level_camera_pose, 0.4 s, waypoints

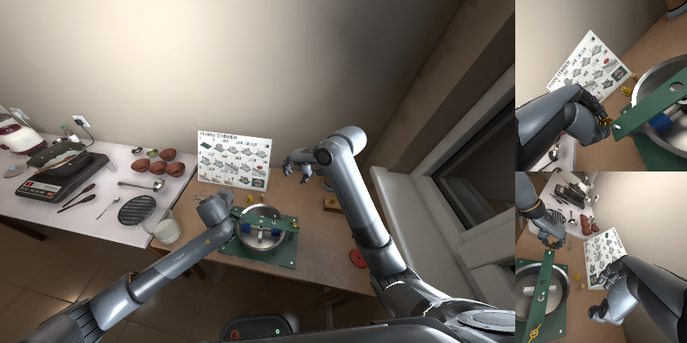R 133 450 411, 0 100 1, -70 -1 72, 44, tips 17 16 124, 26 77 125, 6 77 125, -13 40 67. L -126 611 379, -15 98 9, -15 7 -99, 10, tips 16 -32 124, 25 -60 124, 6 -58 125, -14 -43 57. Base. Head -4 46. Camera 798, 0 72 69, 100 0 0
R533613353500600501430499572044t500500500i500500500m500500500r500500500 L468653345485598509485507401010t500500500i500500500m500500500r500500500 B500500500 E500500

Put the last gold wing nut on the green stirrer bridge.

R533612353500600501430499572044 L470654345485598510485508401000t500493498i500502499m500505498r500500499
